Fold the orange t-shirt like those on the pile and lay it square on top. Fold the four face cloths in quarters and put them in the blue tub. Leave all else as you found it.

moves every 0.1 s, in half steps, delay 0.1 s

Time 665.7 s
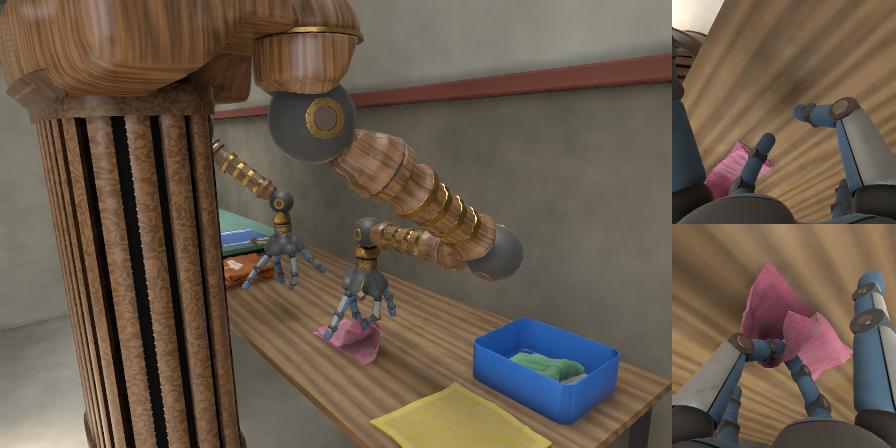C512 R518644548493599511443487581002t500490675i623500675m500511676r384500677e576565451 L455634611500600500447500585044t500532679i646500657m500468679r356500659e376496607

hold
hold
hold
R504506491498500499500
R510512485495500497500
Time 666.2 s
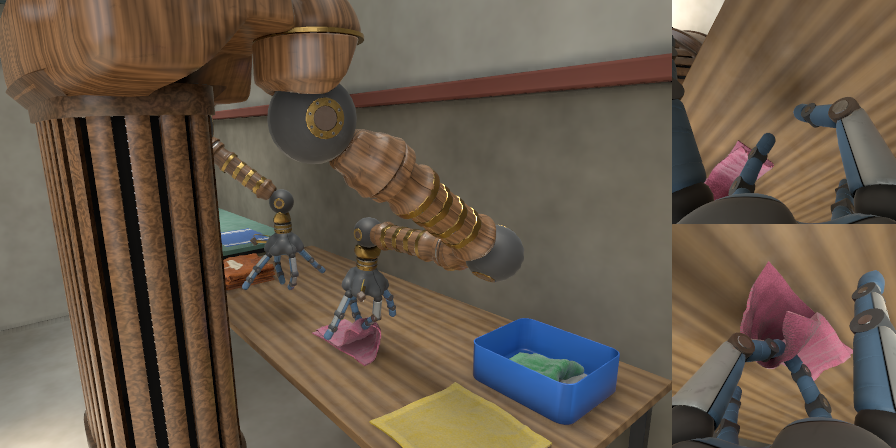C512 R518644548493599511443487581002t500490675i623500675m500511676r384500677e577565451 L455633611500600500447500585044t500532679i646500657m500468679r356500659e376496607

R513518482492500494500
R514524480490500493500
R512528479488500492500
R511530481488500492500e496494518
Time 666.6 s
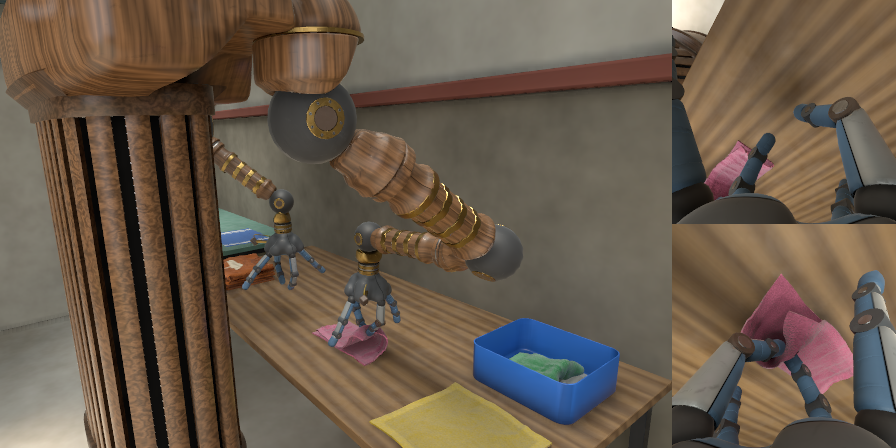C512 R521649544497600504442495582001t500490675i623500675m500511675r384500677e576565452 L455633611500600500447500585044t500532679i646500657m500468679r356500659e376496607

R510532485
R507534486
R506532487
R504524493t500513492i506500497m500478485
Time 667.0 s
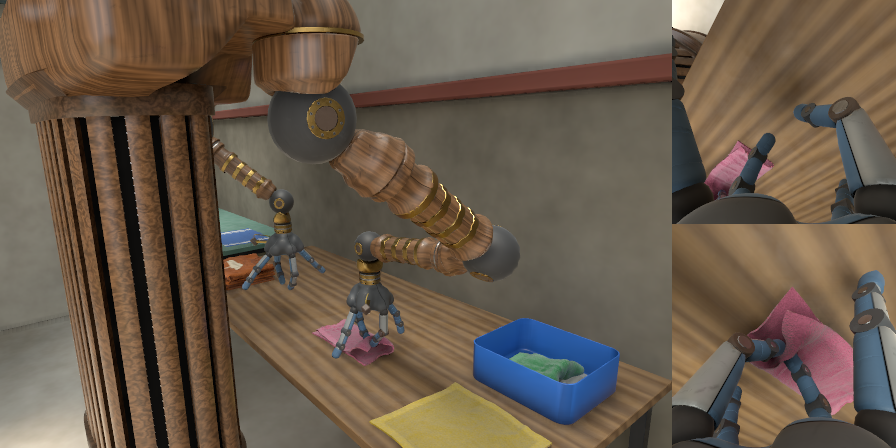C512 R523656541500600500442500582001t500490675i623500675m500511675r384500677e575566453 L455634611500600500447500585044t500532679i646500657m500468679r356500659e376496607

R504512493t500508495m500485490r492500497
R504504493t500498500i512500492m500498498r480500489
R504500493t500490503i515500489m500509503r477500486
R504500491t500491504m500509504r481500487
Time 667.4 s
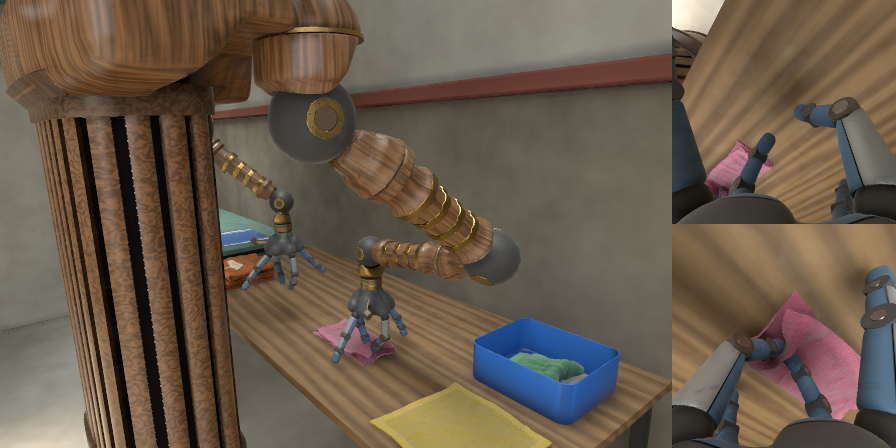C512 R524658540500600500442500582004t500488676i631500670m500512676r373500671e575567451 L455633611500600500447500585044t500532679i646500657m500468679r356500659e376496607

R504500491t500487504m500514504r486500490
R504500493t500495501i505500496m500507502r491500493
R502500492t500494500i505500496m500507500
R502500492t500500499i505500496m500503500
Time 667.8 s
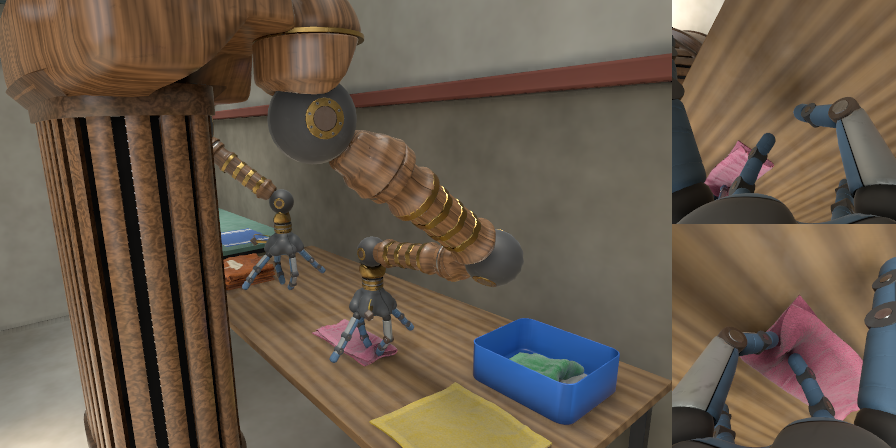C512 R525658538500600500442500582027t500476679i639500663m500523679r355500658e576567450 L455633611500600500447500585044t500532679i646500657m500468679r356500659e376496607

R504500493t500495500i505500495m500506500
R504498493t500498500i504500496m500503500
R504498493t500494500i504500496m500506500
R504500491t500498500m500502500
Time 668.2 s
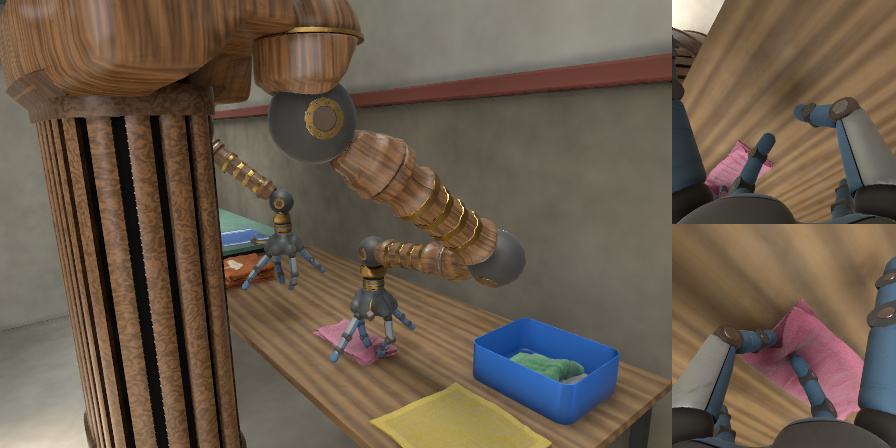C512 R525657537500600500442500582035t500473679i642500661m500527679r354500657e576567449 L455633611500600500447500585044t500532679i646500657m500468679r356500659e376496607

R504500491t500494500m500506500
R502500492t500498500m500503500
R502500492t500494500m500506500
R502500492t500498500m500503500
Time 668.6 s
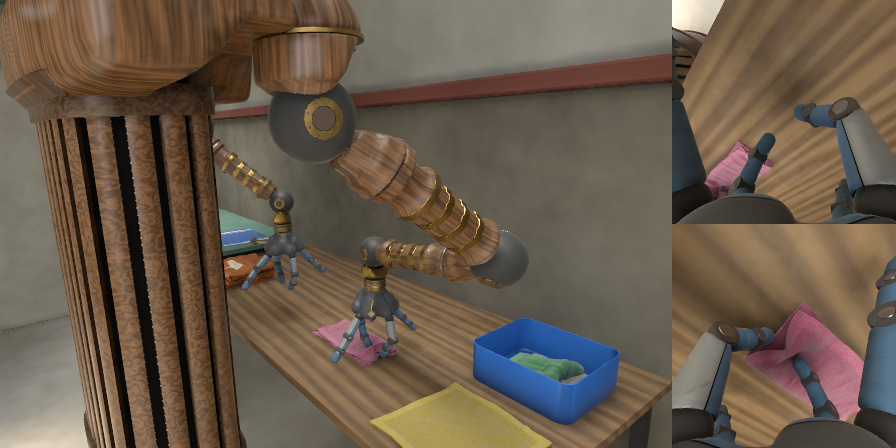C512 R526657536500600500442500582045t500468679i642500661m500532679r354500657e577567447 L455633611500600500447500585044t500532679i646500657m500468679r356500659e376496607

R504500493t500494500m500506500
R504500493
R499496493
R495492493
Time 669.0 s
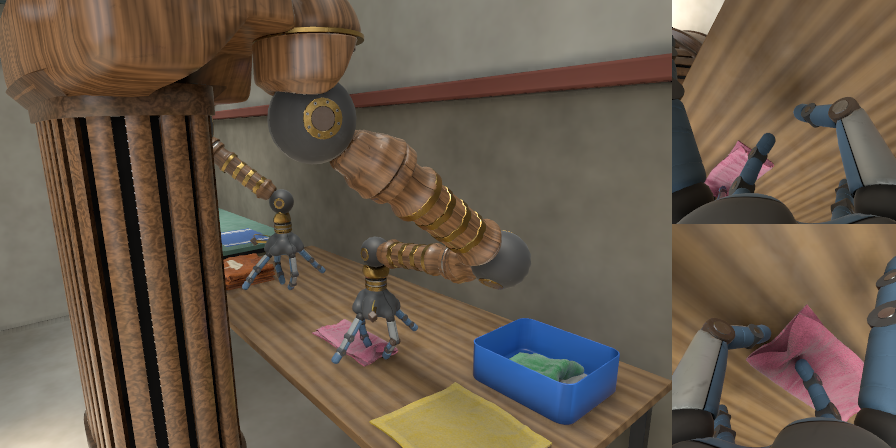C512 R527657535500600500442500582056t500462679i642500661m500538679r354500657e578567446 L455633611500600500447500585044t500532679i646500657m500468679r356500659e376496607

R492490494
R489490495
R489490495
R491490496
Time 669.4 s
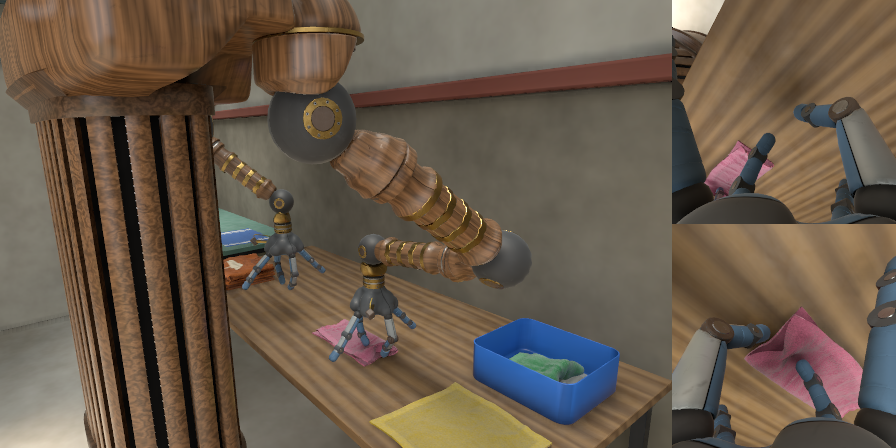C512 R525655534500600500442500582058t500461679i642500661m500539679r354500657e578567446 L455633611500600500447500585044t500532679i646500657m500468679r356500659e376496607

hold
hold
hold
R499506497t500499500m500501500e503496504
R498512499502498501500
